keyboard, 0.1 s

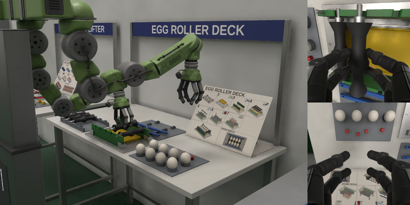R 165 323 1417, 0 100 0, -68 0 73, 30, tips 18 -23 146, 18 23 147, -18 23 147, -18 -23 147. L -148 497 1597, 19 96 -22, -63 29 72, 20, tips 19 17 146, 18 -19 146, -18 -18 146, -18 17 145. Base. Camera 1434, 0 23 97, 100 0 0

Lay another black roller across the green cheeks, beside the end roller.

L> f5 x15
